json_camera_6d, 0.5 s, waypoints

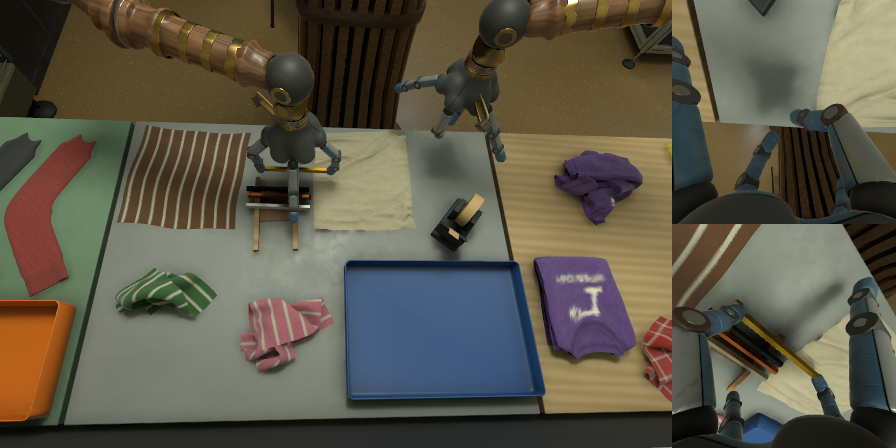R -95 -133 852, -6 38 92, 100 2 6, 144, tips 0 -83 179, 124 0 174, 0 81 179, -129 0 171. L 267 -237 866, -7 37 93, -64 69 -32, 32, tips 0 26 179, 146 0 157, 0 -26 179, -146 0 157. Base. Camera 800, 7 -37 -93
{"right": {"position": [-0.095, -0.133, 0.852], "rotation": [-0.002, -0.926, 0.378, 0.998, 0.022, 0.059], "gripper": 0.144, "thumb": [0.000, -0.083, 0.179], "index": [0.124, 0.000, 0.174], "middle": [0.000, 0.081, 0.179], "ring": [-0.129, 0.000, 0.171]}, "left": {"position": [0.267, -0.237, 0.866], "rotation": [0.763, 0.617, -0.192, -0.642, 0.694, -0.324], "gripper": 0.032, "thumb": [0.000, 0.026, 0.179], "index": [0.146, 0.000, 0.157], "middle": [0.000, -0.026, 0.179], "ring": [-0.146, 0.000, 0.157]}, "base": [0.000, 0.000, 0.000]}

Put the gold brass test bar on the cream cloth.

{"right": {"position": [0.038, -0.175, 0.878], "rotation": [-0.015, -0.927, 0.374, 0.998, 0.011, 0.066], "gripper": 0.129, "thumb": [0.000, -0.069, 0.179], "index": [0.129, 0.000, 0.171], "middle": [0.000, 0.062, 0.178], "ring": [-0.130, 0.000, 0.170]}, "left": {"position": [0.268, -0.237, 0.866], "rotation": [0.763, 0.617, -0.192, -0.642, 0.694, -0.325], "gripper": 0.032, "thumb": [0.000, 0.026, 0.179], "index": [0.146, 0.000, 0.157], "middle": [0.000, -0.025, 0.179], "ring": [-0.146, 0.000, 0.157]}, "base": [0.000, 0.000, 0.000]}
